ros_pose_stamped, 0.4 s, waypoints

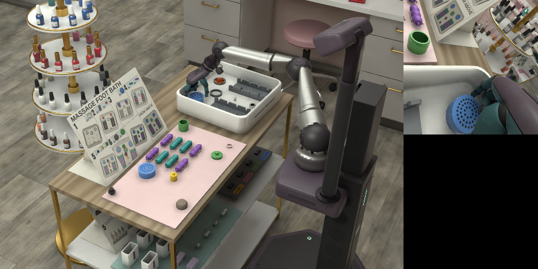R 678 -168 59, 0 -2 -100, 74 67 -2, 51, tips 15 2 125, 15 91 126, 6 43 74, -10 40 66, -22 39 60. Base. Camera -449 1700 1474, 41 -69 -60, -86 -51 0
pose: {position: {x: 0.6777, y: -0.1675, z: 0.0587}, orientation: {x: 0.407, y: 0.913, z: -0.012, w: 0.004}}
gripper: {position: 0.0508}
thumb: {thumb_x: 0.0152, thumb_y: 0.0016, thumb_z: 0.1247}
index: {index_x: 0.0147, index_y: 0.0915, index_z: 0.1258}
middle: {middle_x: 0.0064, middle_y: 0.0432, middle_z: 0.0739}
ring: {ring_x: -0.0098, ring_y: 0.0396, ring_z: 0.0662}
little: {little_x: -0.0217, little_y: 0.0388, little_z: 0.0598}
base: {forward: 0.0000, left: 0.0000, turn_left: 0.000}

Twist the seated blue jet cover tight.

pose: {position: {x: 0.6769, y: -0.1663, z: 0.0565}, orientation: {x: 0.179, y: 0.984, z: 0.001, w: 0.001}}
gripper: {position: 0.0511}
thumb: {thumb_x: 0.0152, thumb_y: 0.0014, thumb_z: 0.1246}
index: {index_x: 0.0147, index_y: 0.0923, index_z: 0.1257}
middle: {middle_x: 0.0064, middle_y: 0.0432, middle_z: 0.0740}
ring: {ring_x: -0.0098, ring_y: 0.0397, ring_z: 0.0663}
little: {little_x: -0.0215, little_y: 0.0387, little_z: 0.0598}
